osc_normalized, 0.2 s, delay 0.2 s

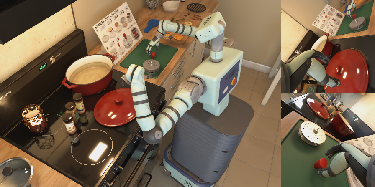R 544 -71 967, 0 0 -100, 31 95 0, 45, tips 13 10 105, 20 68 105, 5 68 105. L 324 419 1105, 0 0 -100, -96 28 0, 62, tips 13 -2 104, 20 -77 106, 5 -76 105. Base. Camera -320 1067 1996, 46 -53 -71, -75 -66 1

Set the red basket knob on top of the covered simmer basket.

[0.003, 0.002, -0.006, 0.000, 0.000, 0.000, 0.28, 0.001, 0.022, -0.006, 0.000, -0.026, 0.000, 0.000, -0.018, 0.000, 0.000, 0.000, 0.000, 0.000, 0.000, 0.000, -0.54, 0.000, 0.000, 0.000, 0.000, 0.000, 0.000, 0.000, 0.000, 0.000, 0.000, 0.000, 0.000]
